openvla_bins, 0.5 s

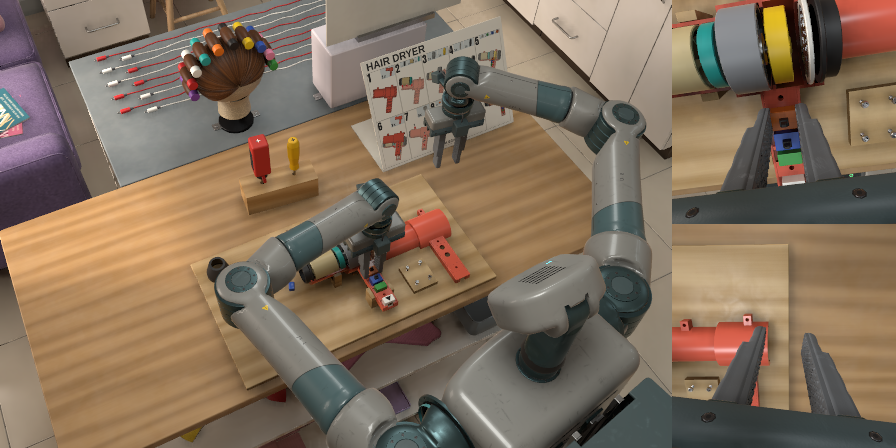R 266 -156 1761, -1 60 80, 95 -24 18, 38. L 82 105 1695, 0 59 80, 90 -35 27, 25. Base. Camera 1502, 0 -59 -80

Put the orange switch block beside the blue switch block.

128 128 128 128 128 128 76 128 128 128 128 128 128 76 128 128 128
